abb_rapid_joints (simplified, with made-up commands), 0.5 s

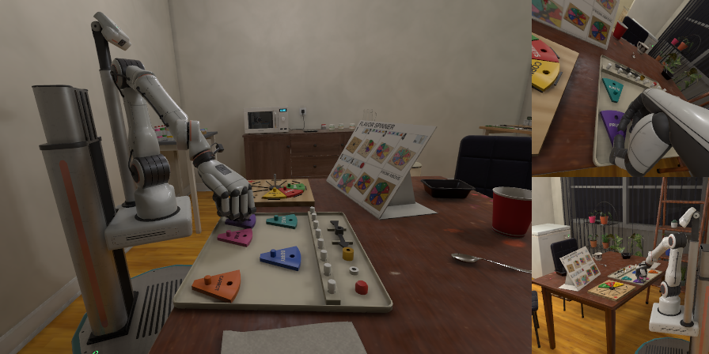R joints 60 -15 140 16 23 -35, 319 -348 10, 0 1 -100, 66 -75 0, 0, tips 24 47 154, 27 76 156, 9 62 100, -14 57 90, -30 56 81. Torso joints 286. Base. Camera 214 -1045 336, 27 93 -26, 96 -29 -4
MoveAbsJ [59.7,-14.5,140.1,15.7,22.5,-34.8], v10, fine, tool0;
g_MoveTo 0.4;
Set_thumb [24.3,47.2,154.1];
Set_index [26.7,76.3,155.6];
Set_middle [9.0,61.6,100.5];
Set_ring [-13.7,56.9,90.3];
Set_little [-29.8,56.1,81.3];
Set_torso [285.7];
Set_base [0.0,0.0,0.0];

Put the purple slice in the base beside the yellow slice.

MoveAbsJ [53.8,-19.4,138.5,-10.6,28.1,-2.2], v300, fine, tool0;
g_MoveTo 0.0;
Set_thumb [25.4,55.7,151.0];
Set_index [27.6,68.3,151.9];
Set_middle [9.1,61.7,92.7];
Set_ring [-14.6,57.9,82.6];
Set_little [-29.5,57.1,74.8];
